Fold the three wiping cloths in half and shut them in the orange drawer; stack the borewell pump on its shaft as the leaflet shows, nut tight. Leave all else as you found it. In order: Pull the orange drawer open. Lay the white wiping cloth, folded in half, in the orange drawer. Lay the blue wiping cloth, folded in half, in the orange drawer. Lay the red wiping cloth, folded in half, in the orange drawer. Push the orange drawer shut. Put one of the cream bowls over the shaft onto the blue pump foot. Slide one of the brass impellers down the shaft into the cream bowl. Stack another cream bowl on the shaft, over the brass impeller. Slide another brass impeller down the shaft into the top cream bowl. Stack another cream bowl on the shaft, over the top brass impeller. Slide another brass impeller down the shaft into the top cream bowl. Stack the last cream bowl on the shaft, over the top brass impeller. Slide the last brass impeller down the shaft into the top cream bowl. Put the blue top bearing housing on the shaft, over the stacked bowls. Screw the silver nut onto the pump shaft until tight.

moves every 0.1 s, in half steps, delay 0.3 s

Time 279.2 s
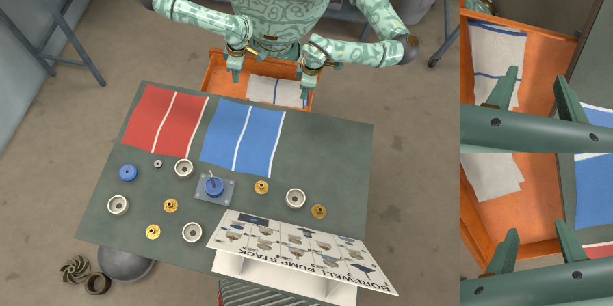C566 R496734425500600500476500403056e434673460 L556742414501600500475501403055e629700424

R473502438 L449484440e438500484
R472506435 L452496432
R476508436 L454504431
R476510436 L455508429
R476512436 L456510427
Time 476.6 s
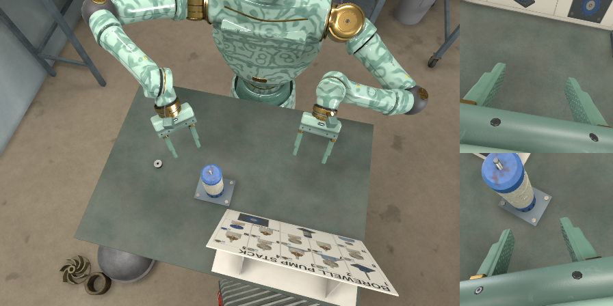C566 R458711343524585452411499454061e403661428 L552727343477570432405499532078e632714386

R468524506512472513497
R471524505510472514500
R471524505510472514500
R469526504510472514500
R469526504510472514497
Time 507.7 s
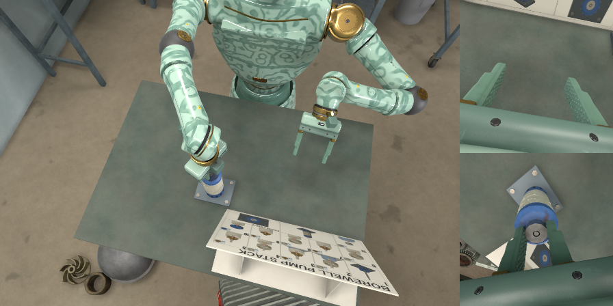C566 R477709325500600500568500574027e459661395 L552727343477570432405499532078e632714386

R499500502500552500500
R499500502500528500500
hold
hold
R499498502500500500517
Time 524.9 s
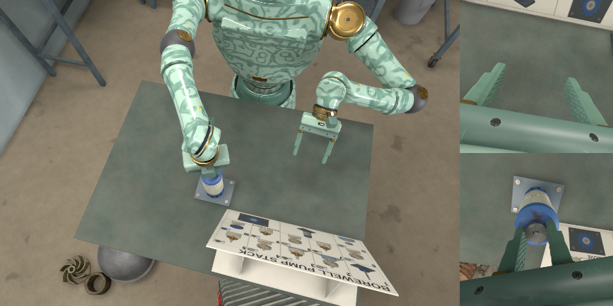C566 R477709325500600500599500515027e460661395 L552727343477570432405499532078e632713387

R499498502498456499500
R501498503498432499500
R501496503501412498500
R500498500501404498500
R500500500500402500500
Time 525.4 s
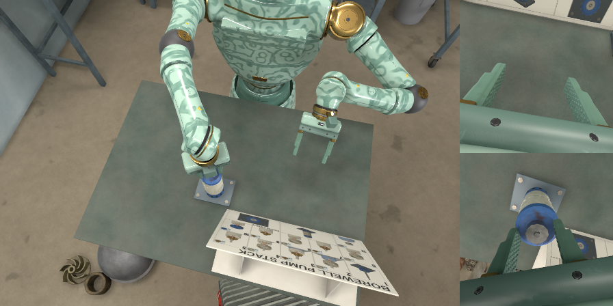C566 R476709325500600500595500532044e459661395 L552727343477570432405499532078e632713387

R499498502500404500500
R501498503498404499500
R500498500499402497500
R500498500501402498500
R500500500500404500500
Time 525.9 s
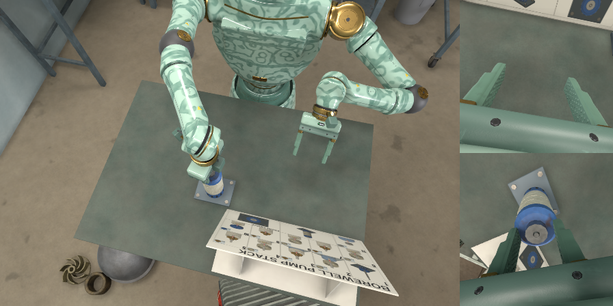C566 R476709325500600501535500594044e459661395 L552727343477570432405500532078e632713387

R499500502498402499500
R499498502498402499500
R499498502500402500500
R502498501500402500500
R502498501501404498500
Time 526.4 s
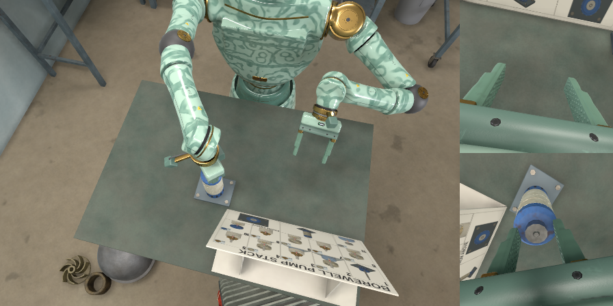C566 R476709325500600500445500583044e459661395 L552727343477570432405499532078e632713387

R499498502501404498500
R499500502499402497500
R500500500499402497500
R500498500500402500500
R499498502500402500500
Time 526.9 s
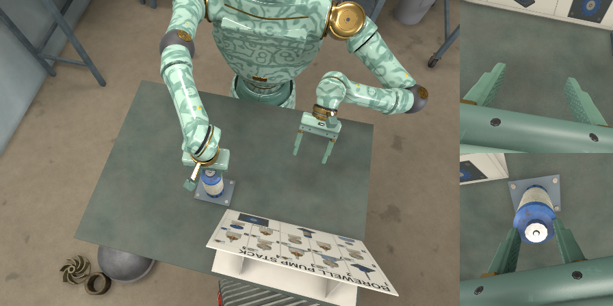C566 R476709325500600501400500506044e459661395 L552727343477570432405500532078e632713387

R499498502499402497500
R499498502499404497500
R500498500500404500500
R502498501500402500500
R501500503501402498500
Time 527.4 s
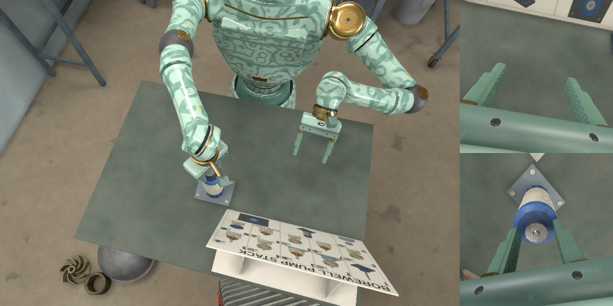C566 R476709325500600500437500423044e459661395 L552727343477570432405499532078e632713387

R499500502501402498500
R499500502501404498500
R502498501498422499500
R500498500498446499500
R499498502500472500500
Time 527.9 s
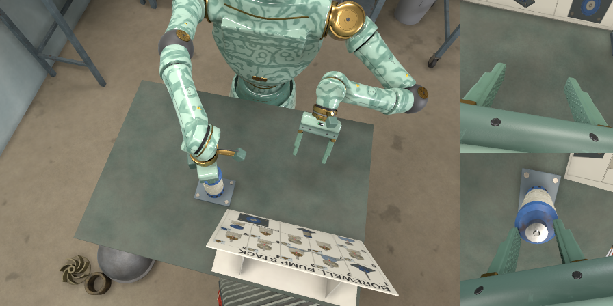C566 R476709325500600500524500403044e459661395 L552727343477570432405500532078e632713387

hold
R499500502500498500500
R499498502500500500460
R499498502500500500460
R499498502500502500473
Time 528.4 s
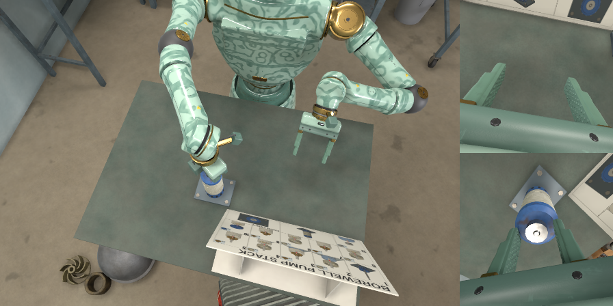C566 R476709325500600500563500422044e459661395 L552727343477570432405499532078e632713387

hold
R499498502500500500500
hold
hold
hold
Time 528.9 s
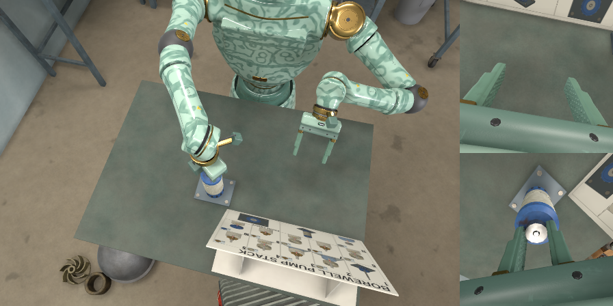C566 R476709325500600500563500422027e459661395 L552727343477570432405499532078e632713387

hold
R499498502500514500500
R499498502500532500500
R499498502500548500500
R499498502500562500500
R499498502499566502500
R499498502501568503500
R499498502502568501500
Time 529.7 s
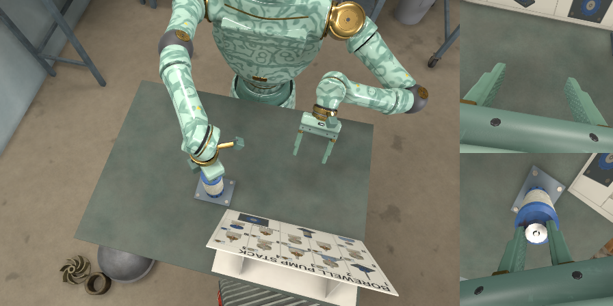C566 R476709325500600500544500410027e459661395 L552727343477570432405499532078e632713387

R499498502500568500500
R499498502499568502500
R501500503499568502500
R502500501500568500500
R499500502502570501500
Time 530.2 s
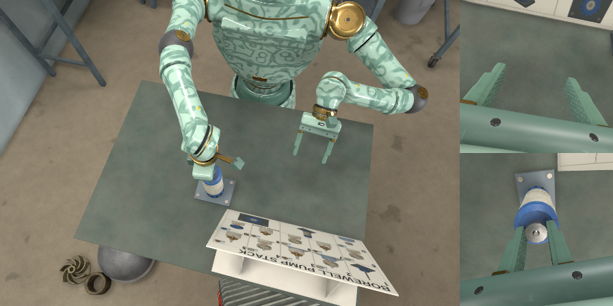C566 R476709325500600500481500402027e458661395 L552727343477570432405499532078e632713387

R499500502502568501500
R500500500500570500500
R500500500500570500500
R499498502500568500500
R499498502499568502500
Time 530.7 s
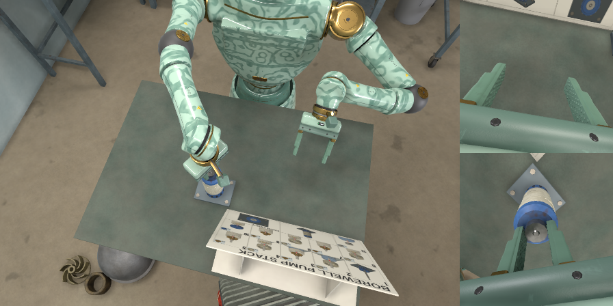C566 R476709325500600500426500433028e459661395 L552727343477570432405500532078e632713387

R499498502500570500500
R499500502500570500500
R499500502500568500500
R500500500502554501500
R498500499502538501500
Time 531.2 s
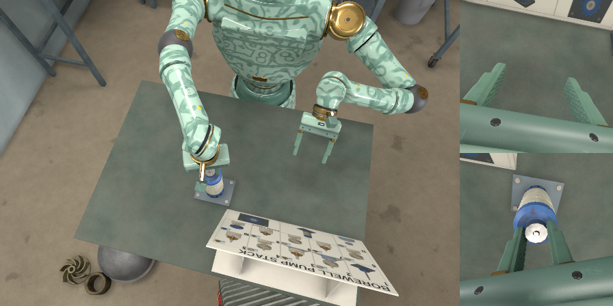C566 R476709325500600500400500492028e458661395 L552727343477570432405499532078e632713387

R500500500499520502500
R499500502
R499500502500504500500
hold
hold
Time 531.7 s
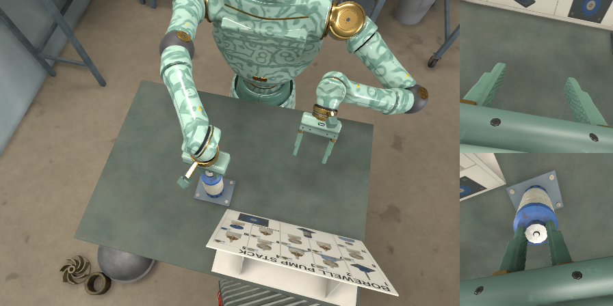C566 R477709325500600500406500534026e459662395 L552727343477570432405499532078e632713387

R499500502500508500500
R499500502500516500500
R499500502500526500500
R499500502500532500500
R499498502500534500500
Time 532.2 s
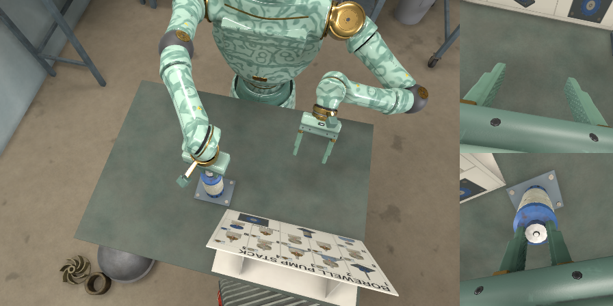C566 R477709325500600500407500538026e459661395 L552727343477570432405499532078e632713387

R497498501499534502500
R498498499499534502500e508494501
R497498501500534500500
R499498502500534500500
R499498502499534502500
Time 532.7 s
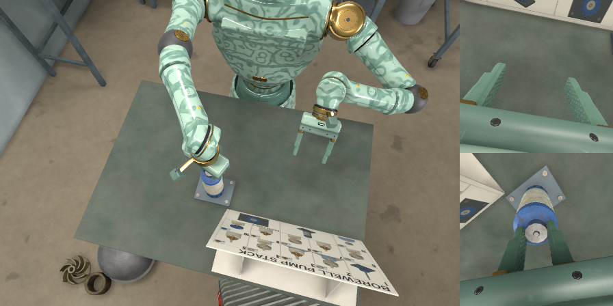C566 R477709325500600500422500563028e458661395 L552727343477570432405499532078e632713387

R499498502501532503500
R499498502502532501500
R499498502500532500500
R499500502500532500500
R499500502500526500500
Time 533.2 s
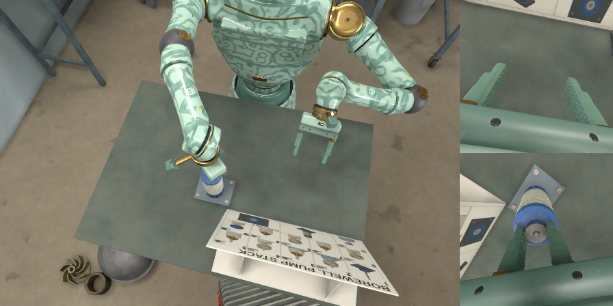C566 R477709325500600500446500584027e459661395 L552727343477570432405499532078e632713387

R499500502500520500500
hold
hold
R497498501
R497496501499500502500
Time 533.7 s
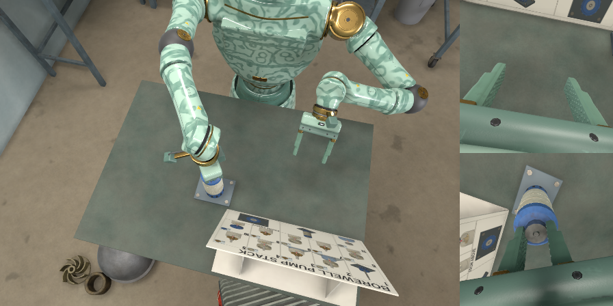C566 R477709325500600500466500594026e459661395 L552727343477570432405499532078e632713387

hold
R499494502
R499494502500500500500
hold
hold
R497494501500500500529
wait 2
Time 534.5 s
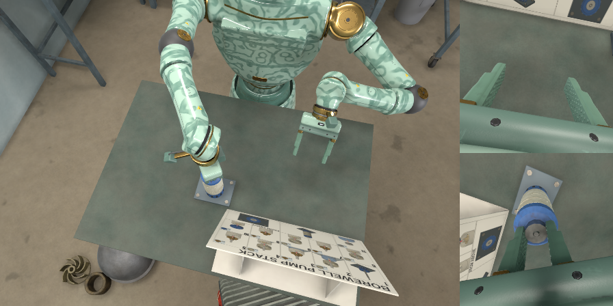C566 R477709325500600500465500594026e459661395 L552727343477570432405499532078e632713387

hold
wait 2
R501496503
R501492503500500500506
R501484504
R498480506499498502505
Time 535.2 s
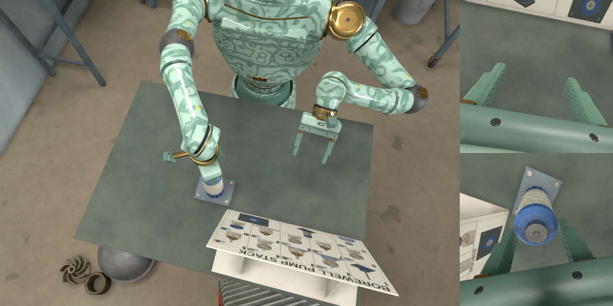C566 R476709325500600500466500594055e459661395 L552727343477570432405500532078e632713387

R495478515499496504500
R493476527498492506504
R486476540495486509500
R483478549494482511504
R479482558493478513500
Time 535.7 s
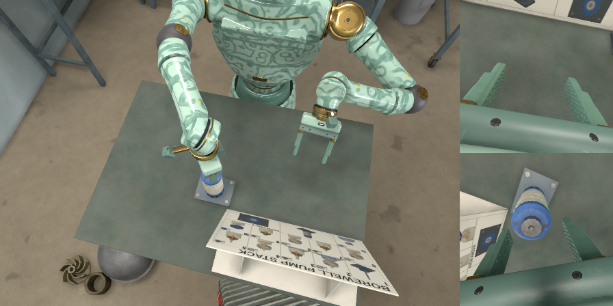C566 R476704327498600499463500593071e458657396 L552727343477570432405499532078e632713387

R477488560491476514500
R474492556491474514500
R473498554491474514500
R469502553489474513500
R468504550487474512503
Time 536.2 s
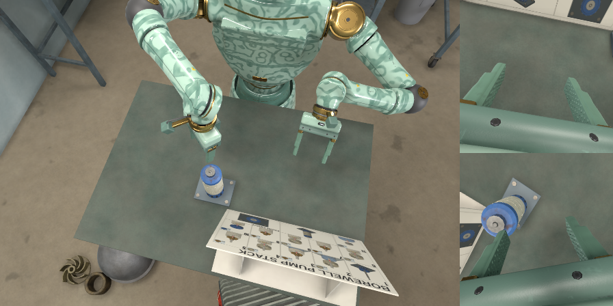C566 R471700341488599490446501584075e442644407 L552727343477570432405499532078e632713387

R468506550487474512500
R468508550487474512500
R468506548489474513500
R471506547490474511500
R474506544490476511500e450514540
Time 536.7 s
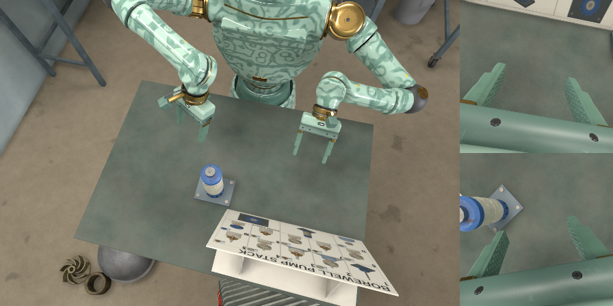C566 R462701355480594474426503567078e426638420 L552727343477570432405499532078e632713387

R478504537490482509500
R485502524494488506500
R490500516497492503500e480510514
R495500509499496502500e488510504
hold
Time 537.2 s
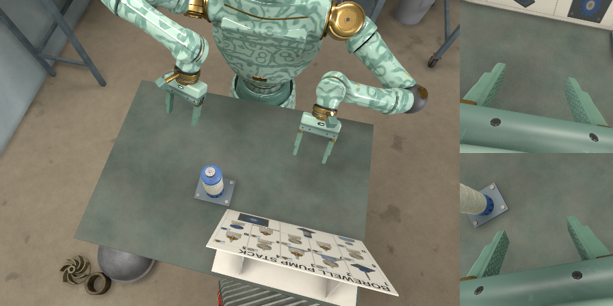C566 R455703367478589460413501550078e414640432 L552727343477570432405499532078e632713387

hold
hold
hold
hold
hold
